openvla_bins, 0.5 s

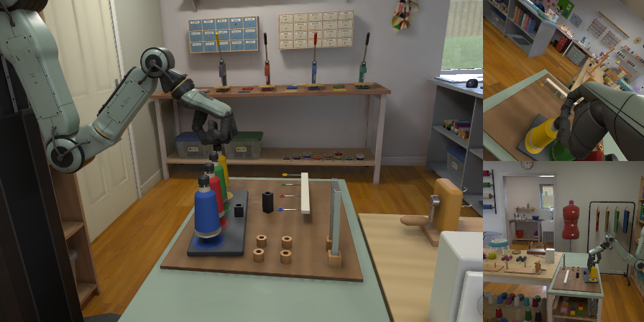R -63 -36 926, 8 95 31, 100 -6 -7, 0, tips 22 49 124, 28 61 127, 8 54 78, -14 51 69. Camera 1282, -4 -95 -31

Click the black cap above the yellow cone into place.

129 131 129 128 128 128 0 129 131 126 129 125 126 128 129 126 128 129 126
